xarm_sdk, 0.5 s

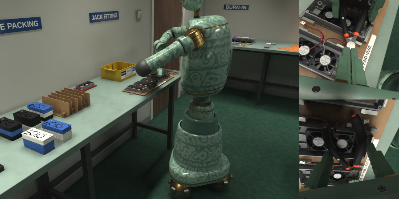R 340 -144 55, -6 18 -98, -99 -11 4, 55. L 338 -58 49, 0 -78 -63, -100 2 -2, 0. Base. Camera -22 1648 607, 22 -90 -38, -97 -24 0
right.set_servo_cartesian([339.5, -143.8, 55.1, 177.8, 10.9, -84.2])
right.set_gripper_position(428)
left.set_servo_cartesian([337.7, -58.4, 48.5, -178.1, -51.2, -92.4])
left.set_gripper_position(0)
base.move(0.0, 0.0, 0.0)

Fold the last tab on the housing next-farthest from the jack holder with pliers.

right.set_servo_cartesian([342.7, -134.9, 64.7, 177.6, 10.8, -84.1])
right.set_gripper_position(363)
left.set_servo_cartesian([342.0, -51.1, 63.6, -179.4, -50.0, -91.4])
left.set_gripper_position(39)
base.move(-0.1, -0.2, 0.0)
